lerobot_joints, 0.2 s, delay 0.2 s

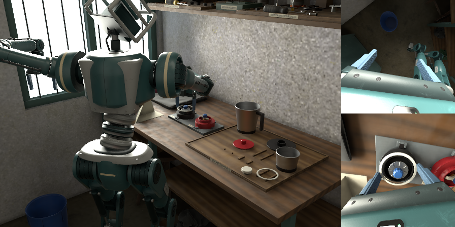R joints 64 16 -61 54 -122 90 50, 591 -158 72, 0 1 -100, -32 -95 0, 97. L joints 56 131 -56 129 111 -82 13, 195 476 285, -1 0 -100, 17 -99 0, 110. Torso joints 399. Base. Camera -1211 -536 779, 90 23 -38, 24 -97 -3
{"right_j1.pos": 63.6, "right_j2.pos": 16.3, "right_j3.pos": -61.2, "right_j4.pos": 53.9, "right_j5.pos": -122.0, "right_j6.pos": 90.5, "right_j7.pos": 49.6, "right_grip.pos": 88, "left_j1.pos": 56.0, "left_j2.pos": 130.9, "left_j3.pos": -56.0, "left_j4.pos": 129.4, "left_j5.pos": 110.8, "left_j6.pos": -82.1, "left_j7.pos": 13.3, "left_grip.pos": 100, "t1.pos": 398.7, "forward.pos": 0.0, "left.pos": 0.0, "turn_left.pos": 0.0}

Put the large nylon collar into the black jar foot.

{"right_j1.pos": 63.7, "right_j2.pos": 16.4, "right_j3.pos": -62.0, "right_j4.pos": 53.6, "right_j5.pos": -121.3, "right_j6.pos": 89.8, "right_j7.pos": 44.2, "right_grip.pos": 79, "left_j1.pos": 56.0, "left_j2.pos": 130.9, "left_j3.pos": -56.1, "left_j4.pos": 129.4, "left_j5.pos": 110.8, "left_j6.pos": -82.1, "left_j7.pos": 13.3, "left_grip.pos": 100, "t1.pos": 398.6, "forward.pos": 0.0, "left.pos": -0.2, "turn_left.pos": 0.0}
